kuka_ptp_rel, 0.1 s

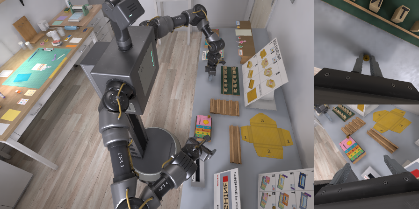R joints 57 64 -77 129 -38 -15 -105, 442 -206 168, 34 62 -71, 87 -49 -1, 98. L joints 82 55 -121 97 -53 -9 -39, 446 432 15, 0 1 -100, 19 -98 -1, 20. Torso joints 808. Base. Camera 397 -610 1018, -24 57 -79, 96 24 -12

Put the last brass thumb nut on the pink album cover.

L: GRIP(10.6)
